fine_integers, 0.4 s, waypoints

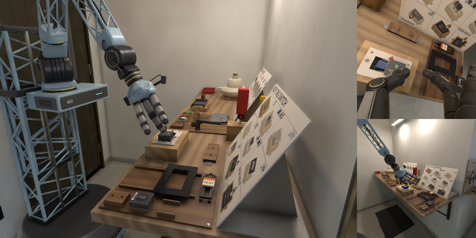R 714 -171 118, 56 -4 -83, 35 -89 28, 30, tips 0 -29 176, 30 125 157, 0 25 177, -30 124 157. Base. Camera 1051 -843 384, -36 88 -30, 93 37 -1
71392,-17103,11767,27831,6390,8311,3015,0,-2860,17567,3034,12459,15714,0,2486,17716,-3034,12401,15745,0,0,0

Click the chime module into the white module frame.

73667,-25188,10721,26909,10889,3907,2796,0,-2665,17572,3034,12381,15742,0,2545,17748,-3034,12559,15596,-46,-1,0
